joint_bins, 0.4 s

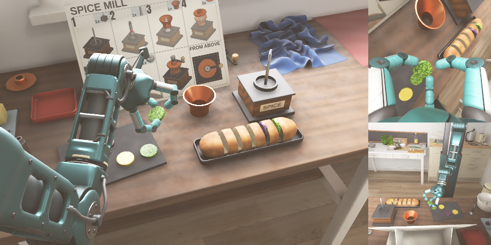R joints 19 13 99 4 -68 124, 519 -222 103, 12 -55 -83, -92 -38 12, 42, tips 0 -33 137, 20 12 134, -28 16 137. Torso joints 707. Base. Camera -111 -169 681, 71 -12 -70, -19 -98 -3

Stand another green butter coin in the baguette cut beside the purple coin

152 121 126 110 159 82 47 128 128 128 128 128 128 128 127 128 128 128 128 128
